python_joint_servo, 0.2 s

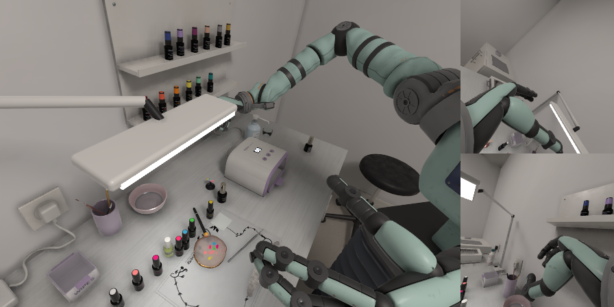R joints -10 102 -19 108 73 33 35, 471 -427 268, 57 56 -60, 80 -22 56, 20, tips 13 16 91, 14 61 91, 5 36 63. L joints 38 13 -26 137 20 -87 151, 467 15 442, 52 -85 8, -85 -51 12, 81, tips 13 10 103, 18 -89 104, 3 -89 105. Torso joints 268. Camera 568 114 588, -23 -77 -60, -97 22 10
right.servo_j([-0.169, 1.786, -0.340, 1.881, 1.281, 0.582, 0.616])
right.gripper.move(0.020)
right.move_thumb(0.013, 0.016, 0.091)
right.move_index(0.014, 0.061, 0.091)
right.move_middle(0.005, 0.036, 0.063)
left.servo_j([0.655, 0.235, -0.450, 2.394, 0.346, -1.514, 2.637])
left.gripper.move(0.081)
left.move_thumb(0.013, 0.010, 0.103)
left.move_index(0.018, -0.089, 0.104)
left.move_middle(0.003, -0.089, 0.105)
torso.move(0.268)

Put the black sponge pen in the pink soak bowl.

right.servo_j([-0.012, 1.765, -0.432, 1.868, 1.078, 0.340, 0.785])
right.gripper.move(0.011)
right.move_thumb(0.015, 0.023, 0.090)
right.move_index(0.015, 0.056, 0.091)
left.servo_j([0.654, 0.235, -0.449, 2.394, 0.347, -1.513, 2.637])
